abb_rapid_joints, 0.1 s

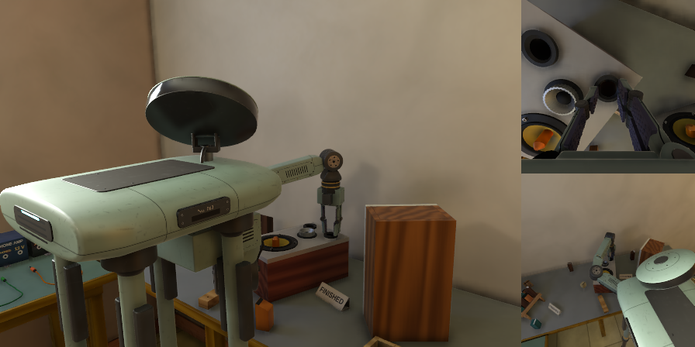R joints -54 107 77 89 73 102 -56, 747 61 181, 1 0 -100, 28 -96 0, 32. Torso joints 604. Base. Camera -483 -776 701, 71 67 -21, 68 -73 -3
MoveAbsJ [-54.0,107.4,77.0,89.3,72.5,102.4,-55.7], vmax, fine, tool0;
g_MoveTo 31.7;
Set_torso [603.6];
Set_base [0.0,0.0,0.0];

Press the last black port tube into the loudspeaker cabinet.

MoveAbsJ [-54.1,107.3,77.1,89.5,72.6,102.2,-55.7], vmax, fine, tool0;
Set_base [-0.1,0.1,0.0];
